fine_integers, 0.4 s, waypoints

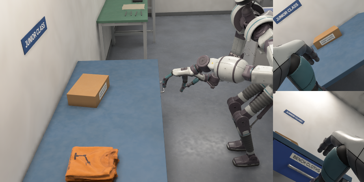R 554 -42 753, 91 1 -42, 42 0 91, 90, tips 21 2 153, 30 113 155, 6 113 154. L 671 380 940, 34 -2 -94, -94 7 -34, 90, tips 21 -2 154, 30 -113 155, 5 -113 155. Base. Camera 835 2038 1892, 4 -86 -51, -100 -2 -4
55433,-4156,75266,15174,15290,9817,9013,2118,244,15316,2998,11276,15459,570,11319,15446,67085,38001,94001,-19626,21134,-3657,9021,2092,-243,15355,2988,-11275,15490,544,-11333,15460,0,0,0

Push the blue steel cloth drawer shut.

55013,-4143,75390,15159,15264,9824,9021,2104,198,15319,2993,11297,15457,573,11307,15460,67108,37973,94009,-19627,21131,-3648,9030,2102,-256,15359,2982,-11300,15487,550,-11358,15462,-3,0,0
